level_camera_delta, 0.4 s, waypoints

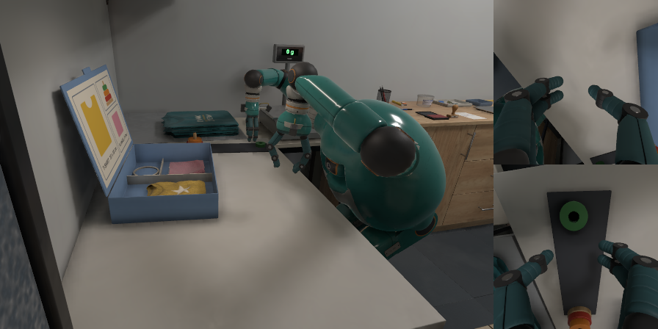R 32 425 1282, -1 100 -1, 19 -1 -98, 64, tips 0 -41 145, 12 40 146, -12 40 146. L 124 342 791, -8 100 -3, -97 -7 23, 35, tips 0 27 145, 12 -26 146, -12 -26 146. Base. Camera 1243, 2 40 92, 100 -4 0

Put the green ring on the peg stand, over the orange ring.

R543514508500500499501t500500500i500500500m500500500 L500500500500500500501t500501500i500500500m500500500 B500500500
